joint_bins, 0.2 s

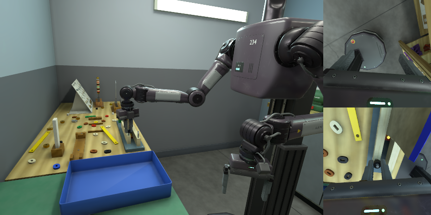R joints 32 1 1 64 -1 -98 64, 598 -246 873, -5 -1 -100, -90 -43 5, 17. L joints -47 -2 2 135 8 -88 58, 222 240 850, 0 0 -100, 93 -36 0, 110. Torso joints 809. Base. Camera 577 688 1252, -16 -95 -26, -99 15 5

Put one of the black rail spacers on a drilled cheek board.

121 128 129 136 128 134 127 1 128 128 128 128 128 128 128 255 128 128 128 128
